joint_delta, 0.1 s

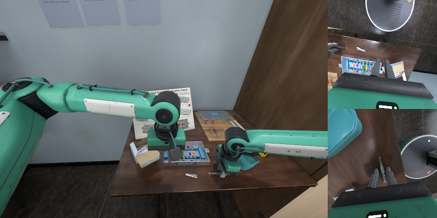R joints 110 63 -121 131 -92 74 -16, 426 -282 791, 0 0 -100, -99 13 0, 23. L joints 109 17 -88 118 109 -88 100, 388 -22 952, 0 0 -100, 1 100 0, 14. Torso joints 482. Base. Camera 145 -5 1298, 86 -3 -50, -4 -100 0

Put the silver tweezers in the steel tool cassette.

R492498498499492495502500 B500500500
